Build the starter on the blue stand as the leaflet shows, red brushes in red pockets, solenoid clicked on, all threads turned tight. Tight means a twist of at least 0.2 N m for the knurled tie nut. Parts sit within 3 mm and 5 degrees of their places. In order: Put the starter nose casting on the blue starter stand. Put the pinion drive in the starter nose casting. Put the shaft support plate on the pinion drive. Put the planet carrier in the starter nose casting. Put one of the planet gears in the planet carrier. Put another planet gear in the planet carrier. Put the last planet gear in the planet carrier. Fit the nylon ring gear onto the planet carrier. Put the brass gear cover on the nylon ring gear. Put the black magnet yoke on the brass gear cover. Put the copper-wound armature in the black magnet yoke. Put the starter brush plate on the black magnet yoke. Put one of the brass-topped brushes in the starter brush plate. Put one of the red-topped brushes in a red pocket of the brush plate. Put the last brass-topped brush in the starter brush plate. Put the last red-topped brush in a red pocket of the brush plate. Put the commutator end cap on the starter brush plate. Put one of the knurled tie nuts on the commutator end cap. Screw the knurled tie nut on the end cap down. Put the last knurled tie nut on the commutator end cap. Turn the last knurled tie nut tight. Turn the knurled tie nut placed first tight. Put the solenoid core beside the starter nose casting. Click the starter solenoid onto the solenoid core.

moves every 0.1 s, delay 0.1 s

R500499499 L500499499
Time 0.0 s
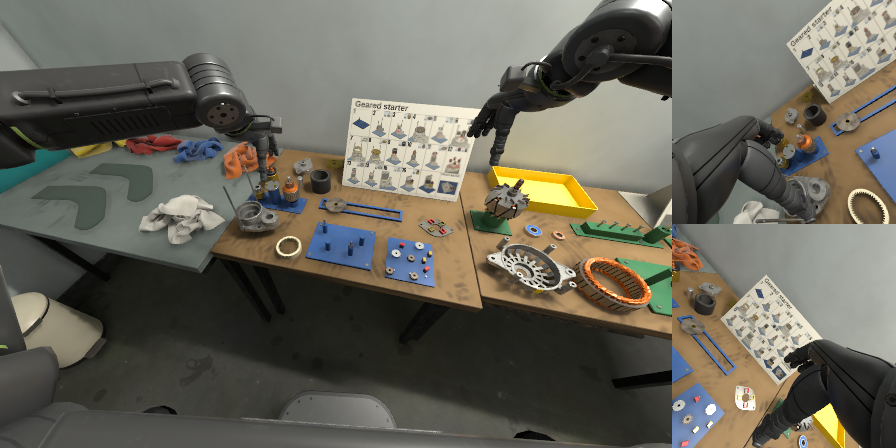C549 R565550344500600500506500600081t513490603i518589604m503590605r489590602l476588586e611515261 L460569359500600500494500400081t513510603i518411604m503410605r489410602l476412586e396523291 E503548

R500497499 L500497499
R500490499e499491501 L500491499e501491501
R499481499e499482501 L500482499e501483501
R499472498e499475501 L499473498e501476501
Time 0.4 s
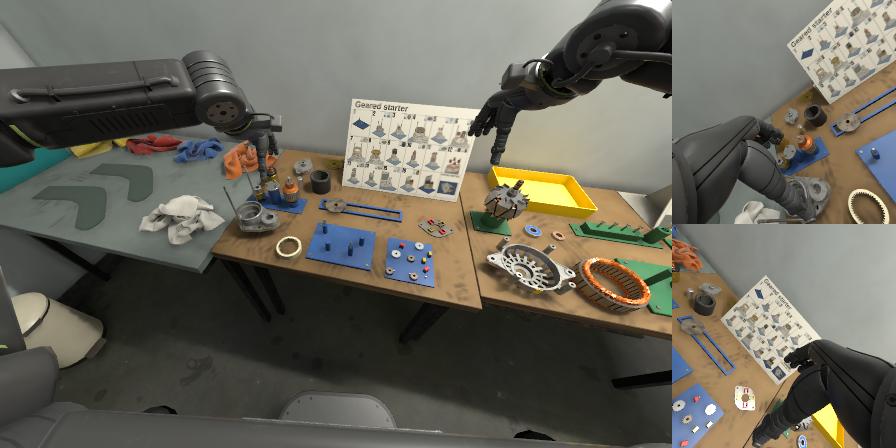C549 R565550344500600500506500600081t513490603i518589604m503590605r489590602l476588586e611515260 L460568359500600500494500400081t513510603i518411604m503410605r489410602l476412586e396524291 E503548

R499469498e499473501 L499469498e501474500
R500470499e499474501 L499470498e501474500
R500474499e499475502 L500473499e501475501
R500476499e500475502 L500475499e501476501
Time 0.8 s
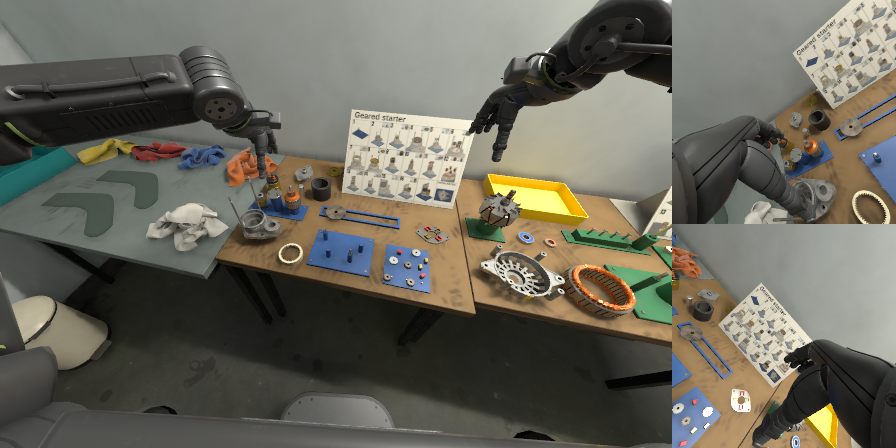C549 R565548344500600500506500600081t513490603i518589604m503590605r489590602l476588586e610515261 L460567359500600500494500400081t513510603i518411604m503410605r489410602l476412586e396524291 E503548

R500478499e500475501 L500477499e501476502
R500483498e500479501 L500483499e501479502
hold
hold
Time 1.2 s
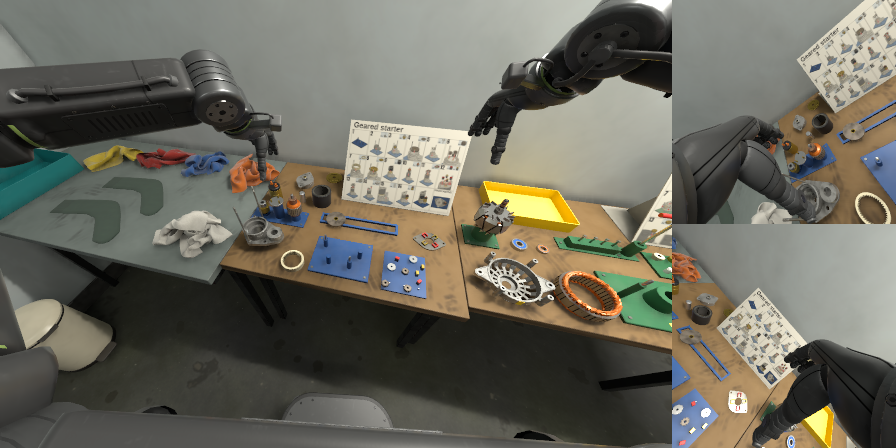C549 R565550344500600500506500600081t513490603i518589604m503590605r489590602l476588586e610515261 L460569359500600500494500400081t513510603i518411604m503410605r489410602l476412586e396524291 E503548

hold
hold
hold
R499498499
B502501499
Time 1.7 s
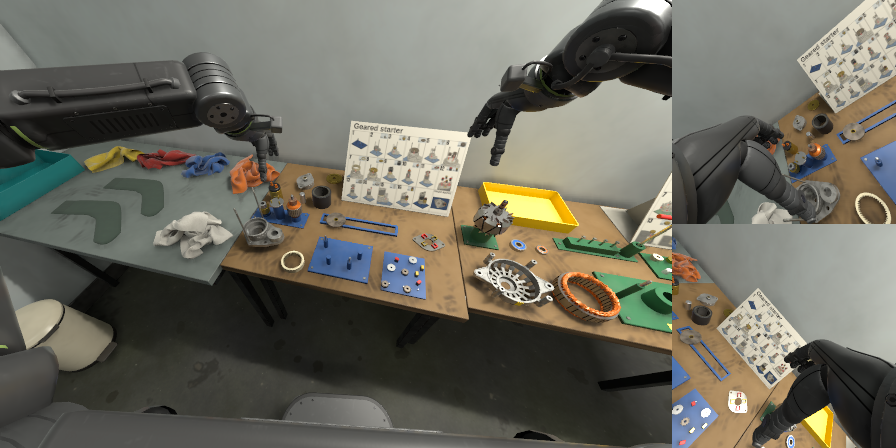C549 R565550343500600500506500600081t513490603i518589604m503590605r489590602l476588586e611515260 L460569359500600500494500400081t513510603i518411604m503410605r489410602l476412586e396523291 E503548

B509507494
B520515486
B532523478
B541530472
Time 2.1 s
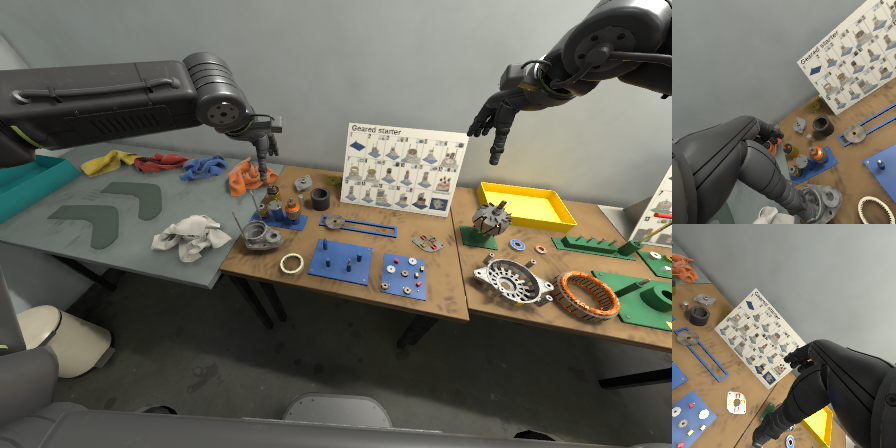C548 R565550344500600500506500600081t513490603i518589604m503590605r489590602l476588586e609515263 L460568360500600500494500400081t513510603i518411604m503410605r489410602l476412586e395523293 E503548

B546534469
B547534468
R501499497 B545532470
B539528473
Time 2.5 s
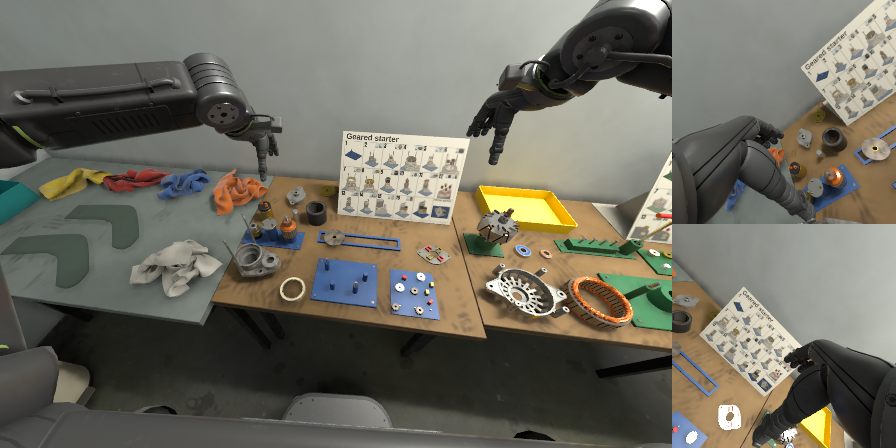C549 R565550344500600499506501600081t513490603i518589604m503590605r489590602l476588586e611515260 L460569359500600499494500400081t513510603i518411604m503410605r489410602l476412586e397523291 E503548

B530522479
B519514487
hold
hold
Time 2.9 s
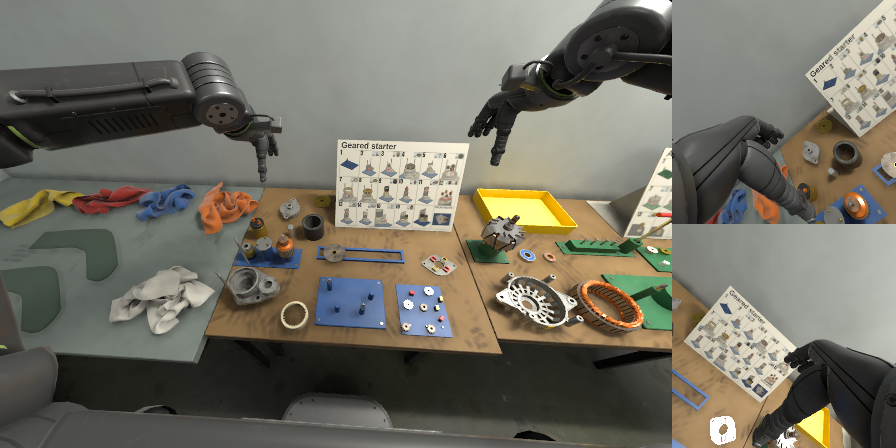C549 R565550343500600499506501600081t513490603i518589604m503590605r489590602l476588586e612515259 L460569358500600500494500400081t513510603i518411604m503410605r489410602l476412586e397523289 E503548

hold
hold
hold
hold
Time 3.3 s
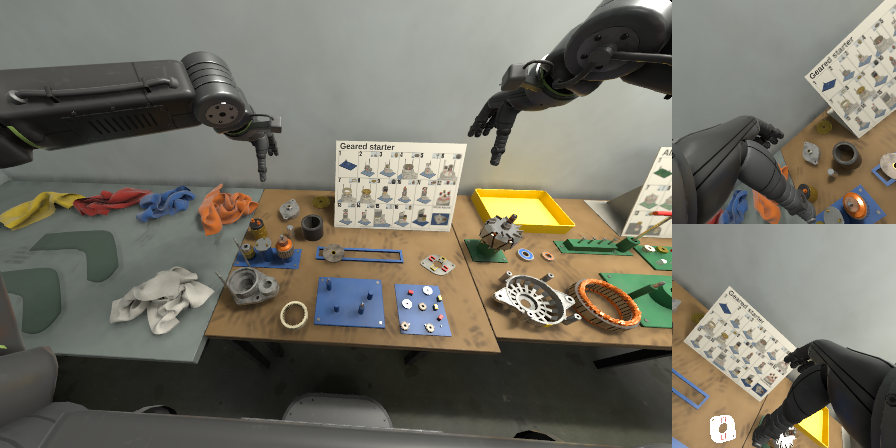C548 R565550344500600500506500600081t513490603i518589604m503590605r489590602l476588586e610515261 L460568359500600500494500400081t513510603i518411604m503410605r489410602l476412586e395523292 E503548

hold
hold
hold
hold
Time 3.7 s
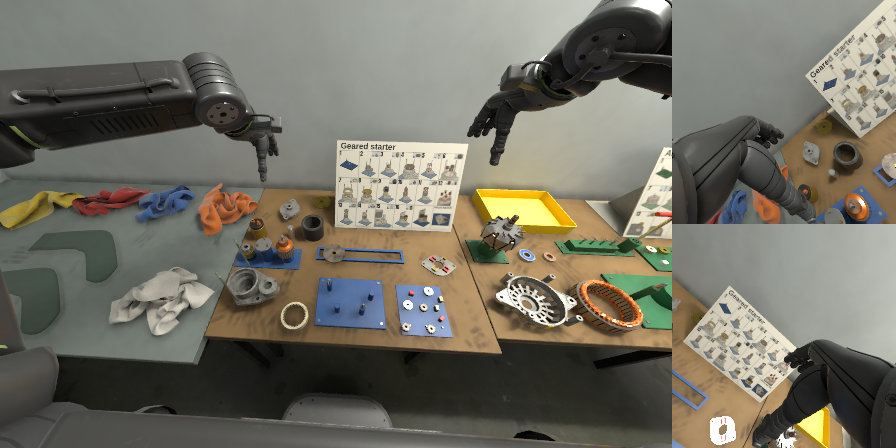C549 R565550344500600500506500600081t513490603i518589604m503590605r489590602l476588586e611515260 L460569359500600500494500400081t513510603i518411604m503410605r489410602l476412586e396523291 E503548

hold
hold
E499502
E495514
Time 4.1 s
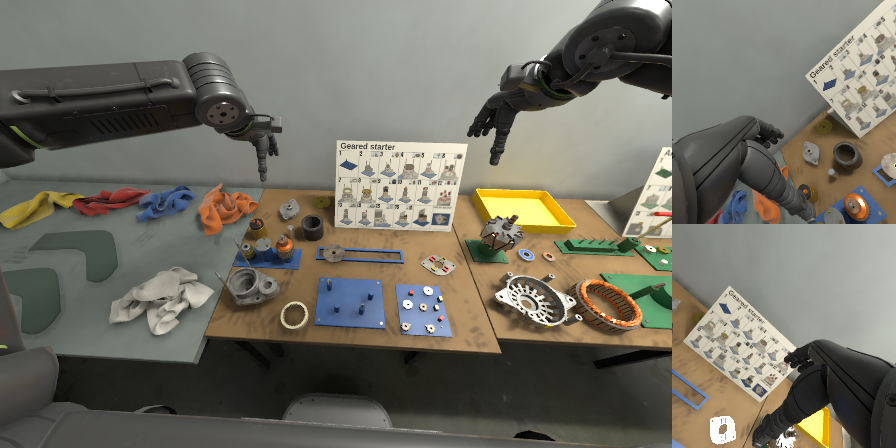C549 R565550344500600500506500600081t513490603i518589604m503590605r489590602l476588586e611515261 L460569359500600500494500400081t513510603i518411604m503410605r489410602l476412586e396523291 E503548

E489529
E487535
hold
hold
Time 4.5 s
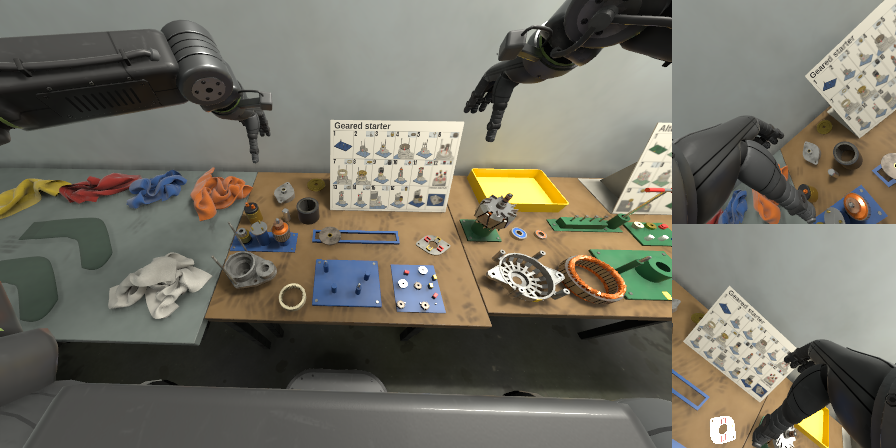C554 R561548347500600500503500600081t513490603i518589604m503590605r489590602l476588586e609513266 L455567359500600500497500400081t513510603i518411604m503410605r489410602l476412586e394521289 E501553

hold
hold
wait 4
R496501498499500503500
R488504495497501509500
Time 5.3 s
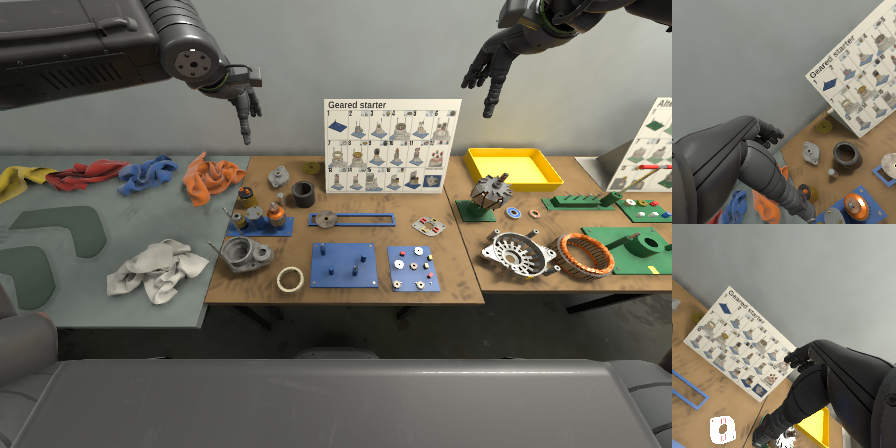C556 R559547349500600500501500600081t513490603i518589604m503590605r489590602l476588586e609512269 L453566359500600500499500400081t513510603i518411604m503410605r489410602l476412586e393520288 E500556

R477508492495502517500
R465510487491504526500e502506503
R454510483487507536500e502507503
R445506479481510544500e503510504
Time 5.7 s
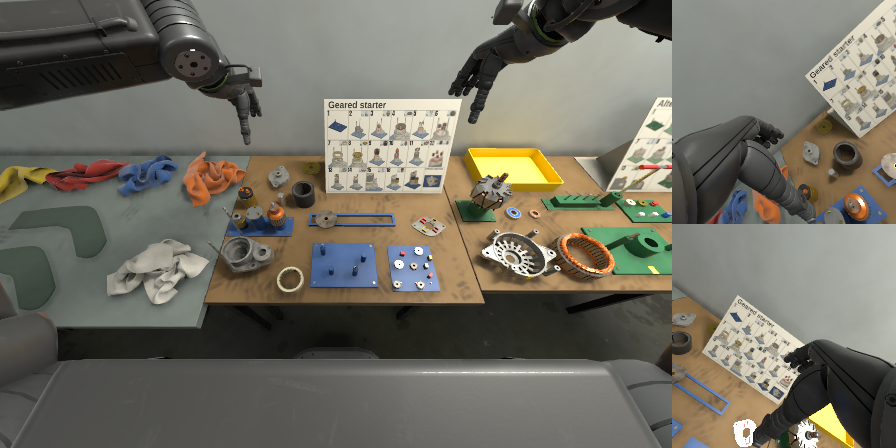C556 R552550347482598494503506600081t513490603i518589604m503590605r489590602l476588586e609514269 L453566359500600500499500400081t513510603i518411604m503410605r489410602l476412586e393520288 E500556

R440499476475515552500e504514505
R439489476468519558500e505517505
R442478479459525564500e506519504
R451469486450529567500e507521504
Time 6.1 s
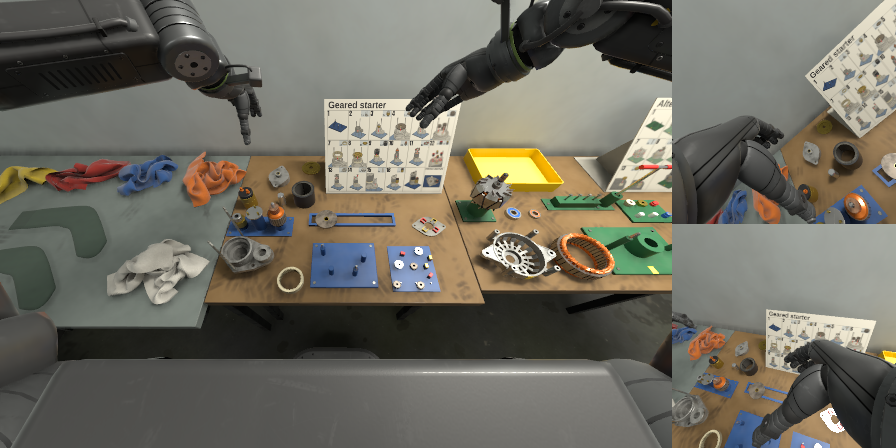C556 R529549339429567479507536593081t513490603i518589604m503590605r489590602l476588586e611517271 L453566359500600500499500400081t513510603i518411604m503410605r489410602l476412586e393520288 E500556

R465464497441533568500e508524503
R482465511433536568500e508524502
R500475524426539567500e508524500
R516492533419540566500e507523499
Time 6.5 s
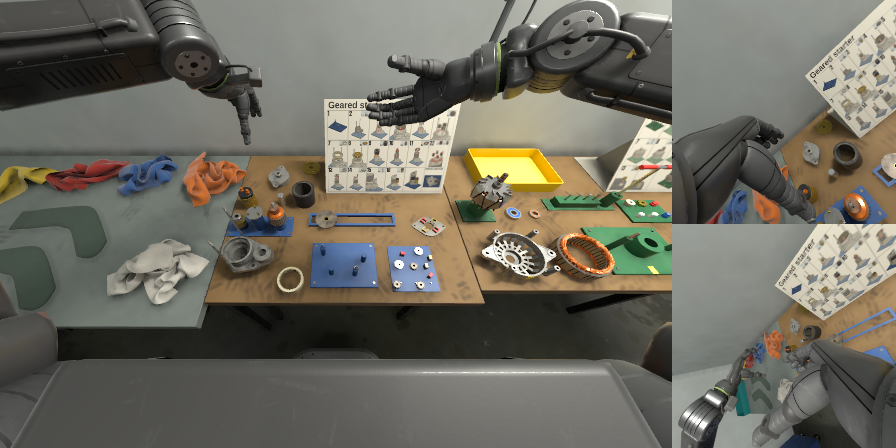C556 R514535338402482499484585551081t513490603i518589604m503590605r489590602l476588586e613525272 L453566359500600500499500400081t513510603i518411604m503410605r489410602l476412586e393520288 E500556

R528515536415540563500
R535539533413540560500
R537560523412540555500
R535576508414539550500
